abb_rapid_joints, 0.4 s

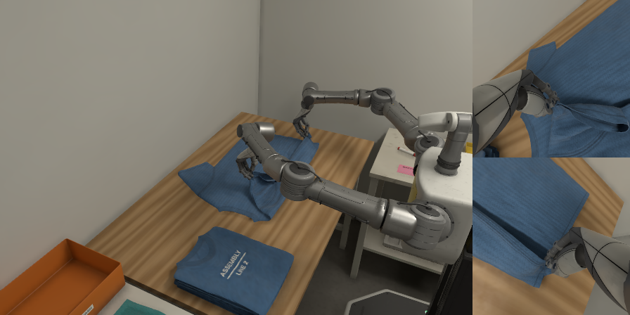R joints 75 75 -75 72 97 -78 13, 654 -555 62, -50 1 -87, 87 -1 -50, 0, tips 19 54 130, 25 63 136, 7 59 134, -11 54 131. L joints 95 21 -74 45 -100 77 -136, 749 -57 98, -26 0 -97, -97 2 26, 0, tips 21 -62 127, 30 -65 137, 6 -47 130, -11 -51 131. Torso joints 553. Base. Camera 206 1239 1073, 36 -76 -54, -90 -43 -1
T_ROB_R: MoveAbsJ [74.9,75.1,-75.3,72.0,96.8,-78.4,13.4], vmax, fine, tool0;
T_ROB_R: g_MoveTo 0.0;
T_ROB_R: Set_thumb [19.5,54.1,130.3];
T_ROB_R: Set_index [24.9,63.3,136.3];
T_ROB_R: Set_middle [6.5,58.8,134.5];
T_ROB_R: Set_ring [-10.9,54.5,131.2];
T_ROB_L: MoveAbsJ [94.9,20.5,-73.9,45.0,-100.4,76.9,-136.3], vmax, fine, tool0;
T_ROB_L: g_MoveTo 0.0;
T_ROB_L: Set_thumb [21.1,-62.3,127.5];
T_ROB_L: Set_index [29.7,-65.2,137.5];
T_ROB_L: Set_middle [5.8,-46.6,130.0];
T_ROB_L: Set_ring [-10.9,-51.2,131.5];
Set_torso [552.7];
Set_base [0.0,0.0,0.0];

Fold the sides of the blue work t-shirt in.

T_ROB_R: MoveAbsJ [75.2,73.1,-75.3,68.6,97.0,-79.3,12.0], vmax, fine, tool0;
T_ROB_R: Set_thumb [22.5,81.0,113.3];
T_ROB_R: Set_index [21.0,37.1,123.9];
T_ROB_R: Set_middle [5.9,48.0,129.0];
T_ROB_R: Set_ring [-11.0,54.4,131.2];
T_ROB_L: MoveAbsJ [94.6,19.0,-73.8,41.2,-100.4,75.9,-138.6], vmax, fine, tool0;
T_ROB_L: Set_thumb [23.1,-82.6,113.6];
T_ROB_L: Set_index [20.1,-35.3,123.4];
T_ROB_L: Set_middle [5.7,-45.2,129.2];
T_ROB_L: Set_ring [-10.9,-51.1,131.5];
